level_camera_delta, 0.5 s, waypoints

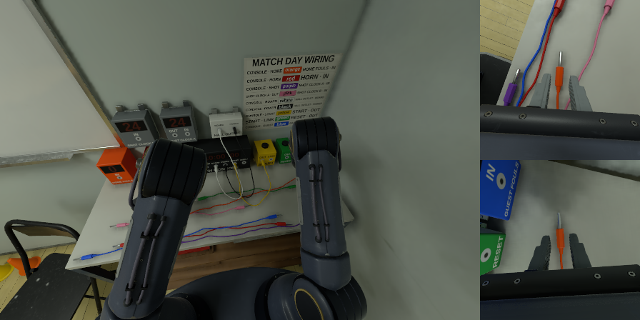R 321 662 564, 37 91 20, 47 0 -88, 27. L -319 661 297, -38 90 -18, -43 0 90, 26. Base. Camera 726, 0 72 69, 100 0 0

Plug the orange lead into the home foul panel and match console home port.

R497549500500502500494 L499549501500499499495 B500500500
